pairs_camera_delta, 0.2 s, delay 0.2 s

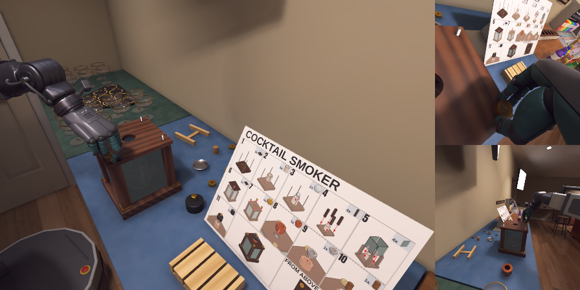R -276 26 649, 2 82 57, 92 20 -34, 20, tips 13 29 121, 24 64 123, 6 65 122, -8 30 73, -16 31 64. Base. Camera 1457, -2 -83 -56

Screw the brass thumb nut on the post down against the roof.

position x=+0 y=-1 z=-1 rotation rx=+1.0 ry=+41.6 rz=+27.6 grip=-15 thumb thumb_x=+4 thumb_y=+16 thumb_z=-5 index index_x=-2 index_y=-9 index_z=-2 middle middle_x=+0 middle_y=-8 middle_z=-3 ring ring_x=+0 ring_y=-2 ring_z=-6 little little_x=+0 little_y=-1 little_z=-5 | base forward=+0 left=+0 turn_left=+0.0
